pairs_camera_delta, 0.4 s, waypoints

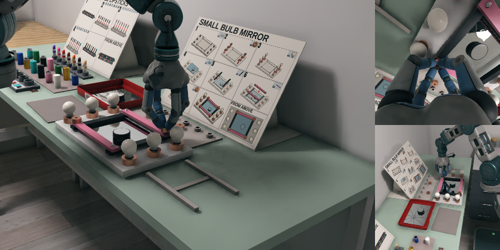R -55 -10 1144, -3 92 38, -52 -34 78, 14, tips 0 -17 157, 15 0 156, 0 16 157, -17 0 157. Camera 501, 4 -92 -38

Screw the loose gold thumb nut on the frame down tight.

position x=+1 y=+4 z=+2 rotation rx=-1.9 ry=+51.0 rz=+21.0 grip=-1 thumb thumb_x=+0 thumb_y=+0 thumb_z=+0 index index_x=+1 index_y=+0 index_z=+1 middle middle_x=+0 middle_y=-1 middle_z=+0 ring ring_x=+0 ring_y=+0 ring_z=+0
